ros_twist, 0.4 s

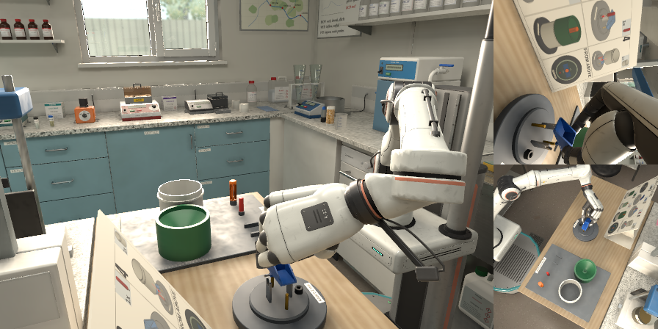R 634 340 114, -2 -69 -72, 100 -4 1, 14, tips 21 40 177, 22 85 178, 9 65 89, -15 61 80, -32 60 72. Camera 866 819 469, -33 -89 -32, -94 35 -1

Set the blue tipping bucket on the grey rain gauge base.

twist: {linear: {x: -0.005, y: -0.001, z: -0.013}, angular: {x: 0.01, y: -0.02, z: 0.00}}
gripper: {position: 0.000}
thumb: {thumb_x: 0.000, thumb_y: 0.000, thumb_z: 0.000}
index: {index_x: 0.000, index_y: 0.000, index_z: 0.000}
middle: {middle_x: 0.000, middle_y: 0.000, middle_z: 0.000}
ring: {ring_x: 0.000, ring_y: 0.000, ring_z: 0.000}
little: {little_x: 0.000, little_y: 0.000, little_z: 0.000}
